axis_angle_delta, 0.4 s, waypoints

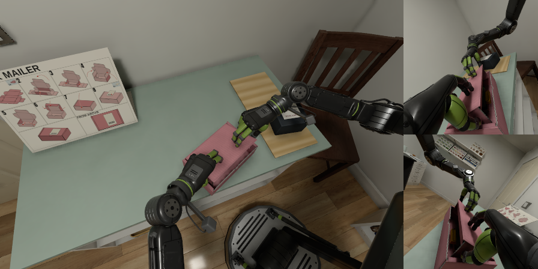R 446 -78 908, 4 45 -89, 31 84 44, 56, tips 11 9 124, 24 82 125, 6 78 125, -10 42 59, -21 40 54. L 453 75 908, 0 -44 -90, -25 87 -43, 58, tips 11 -7 124, 24 -82 125, 6 -78 125, -10 -42 59, -21 -41 53. Base. Camera 344 233 1471, 35 -35 -87, -71 -71 0

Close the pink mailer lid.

right position: -0.5 -1.1 -0.1; rotation: -0.97 0.08 0.25 15.6; gripper: 4.2; thumb: 0.4 1.3 -0.1; index: 0.0 -0.3 0.0; middle: 0.0 -0.3 -0.1; ring: 0.0 0.0 0.1; little: 0.0 0.0 0.0
left position: -0.6 1.2 -0.4; rotation: 0.98 0.05 -0.18 16.1; gripper: 4.3; thumb: 0.4 -1.3 0.0; index: -0.1 0.6 0.0; middle: 0.0 0.2 0.0; ring: 0.0 0.0 0.2; little: 0.0 0.1 0.2
base: 0.0 0.0 0.0
